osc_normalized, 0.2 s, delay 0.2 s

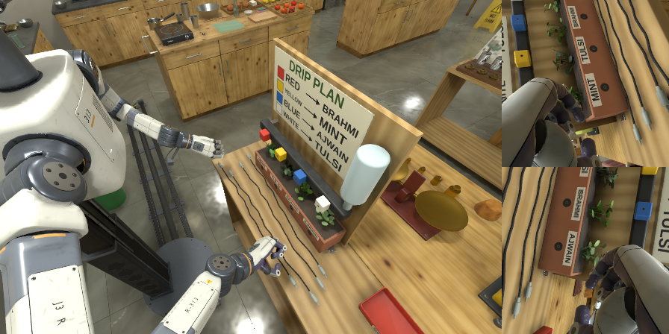R 469 -363 179, 65 -41 -64, 54 84 0, 11, tips 17 28 106, 18 66 108, 6 44 74, -10 40 66, -21 39 60. L 415 165 157, 65 40 -65, -53 85 -1, 11, tips 17 -28 106, 18 -66 108, 6 -44 74, -10 -40 66, -21 -39 60. Base. Camera 342 -554 885, 18 61 -77, 94 -34 -5

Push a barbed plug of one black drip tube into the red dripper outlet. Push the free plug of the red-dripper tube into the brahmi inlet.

[0.014, -0.012, -0.053, 0.000, 0.000, -0.096, 0.76, 0.000, 0.000, 0.000, 0.000, 0.000, 0.000, 0.000, 0.000, 0.000, 0.000, 0.000, 0.000, 0.000, 0.000, 0.000, -0.001, 0.025, -0.052, -0.002, 0.000, 0.157, 0.76, 0.000, 0.000, 0.000, 0.000, 0.000, 0.000, 0.000, 0.000, 0.000, 0.000, 0.000, 0.000, 0.000, 0.000, 0.000, 0.000, 0.000, 0.000]
